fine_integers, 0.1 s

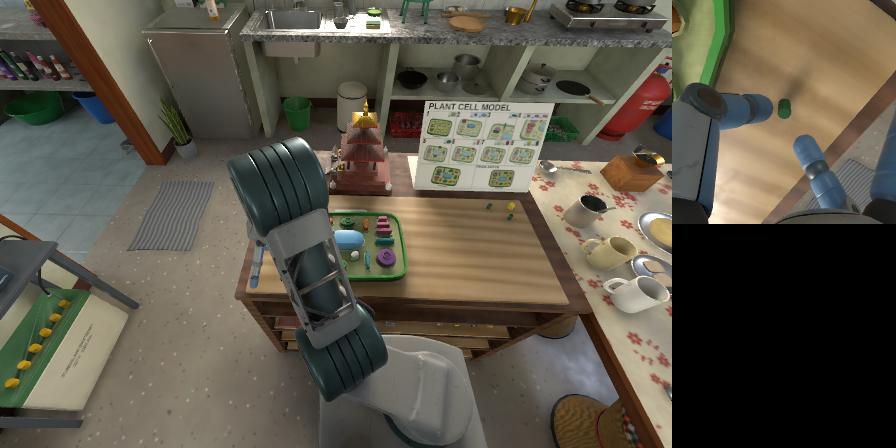R 436 340 62, 0 0 -100, 30 95 0, 32, tips 0 -26 157, 124 0 138, 0 25 157, -124 0 138. Base. Camera 14 163 742, 60 0 -80, 0 -100 0
43573,33953,6183,4743,31053,33,3161,0,-2563,15723,12396,0,13820,0,2499,15743,-12385,0,13802,0,0,0

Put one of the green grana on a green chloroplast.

43475,33972,4168,4719,31041,40,2374,0,-2163,15724,12422,0,13790,0,1998,15743,-12393,0,13794,2,2,2
